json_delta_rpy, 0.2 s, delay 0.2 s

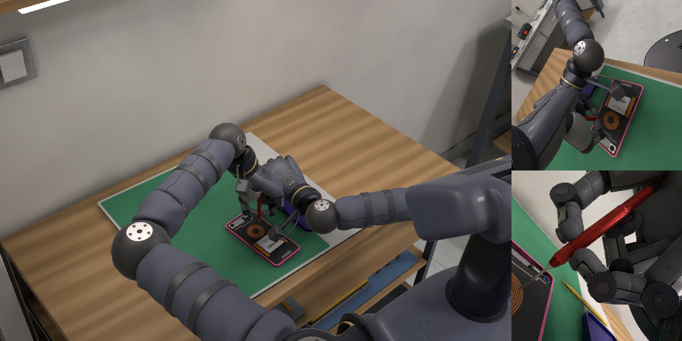R 688 14 835, 77 -5 -64, 62 31 72, 0, tips 35 65 102, 21 42 64, 5 40 64, -10 38 59, -22 38 55. L 562 85 849, 8 18 -98, 18 97 19, 0, tips 18 -36 106, 19 -57 108, 6 -45 63, -11 -43 56, -22 -42 51. Base. Camera -283 470 1796, 69 -31 -66, -39 -92 2

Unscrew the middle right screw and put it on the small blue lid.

{"left": {"position": {"x": -0.4, "y": 0.4, "z": -0.9}, "rotation": {"roll": 0.0, "pitch": 0.0, "yaw": 0.7}}}
